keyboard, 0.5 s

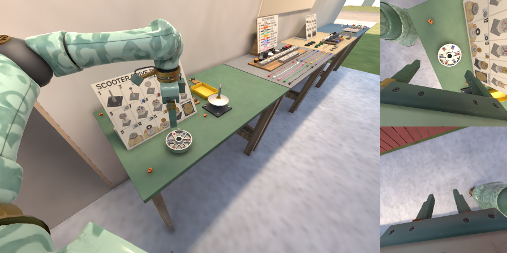R 532 340 40, 27 91 -31, -77 1 -64, 46. L -61 299 378, 0 100 1, -16 -1 99, 110. Base. Camera 522, 0 70 72, 100 0 0

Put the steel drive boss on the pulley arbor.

B -39 91 -10.6
